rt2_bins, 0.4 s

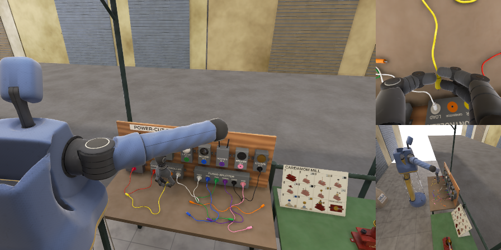R 620 -341 88, 14 -5 -99, 34 94 0, 3, tips 0 -15 158, 15 6 160, -15 15 161. Base. Camera -585 -667 1197, 88 12 -46, 13 -99 -1

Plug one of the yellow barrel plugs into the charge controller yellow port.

0 175 178 110 130 128 155 255 128 125 130 128 129 129 128 130 130 128 128 128
